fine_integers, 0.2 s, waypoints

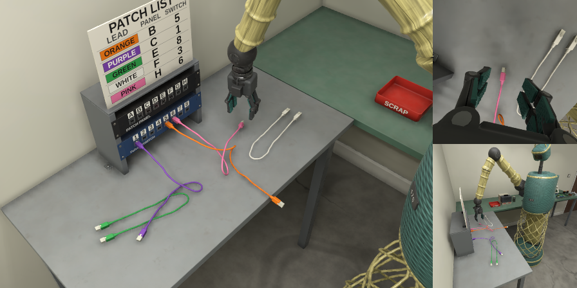R 621 -459 90, -3 -7 -100, -96 30 1, 65. Base. Camera 496 615 1029, 14 -68 -72, -98 -18 -2
62111,-45853,8977,18280,-24783,590,6512,0,0,0

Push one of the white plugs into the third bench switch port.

61017,-46153,8823,18111,-24785,239,6512,7,0,0
